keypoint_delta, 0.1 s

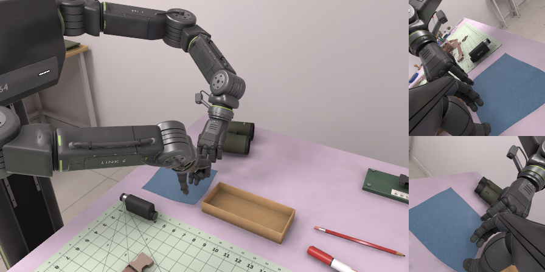R -35 522 631, -1 100 0, 41 0 91, 26, tips 12 20 105, 20 59 106, 5 59 105, -9 34 56, -18 33 50. L 6 521 722, 0 100 0, 41 0 91, 26, tips 13 -20 104, 20 -59 105, 5 -58 105, -8 -34 55, -18 -33 51. Base. Camera 560, 0 52 85, 100 0 0

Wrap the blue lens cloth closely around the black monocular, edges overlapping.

R504517504504500504500500497t500501500i500500500m500500500r500500500l501500500 L502517498503500505500500496t500500500i500500500m500500500r500501500l501500499 B500500500
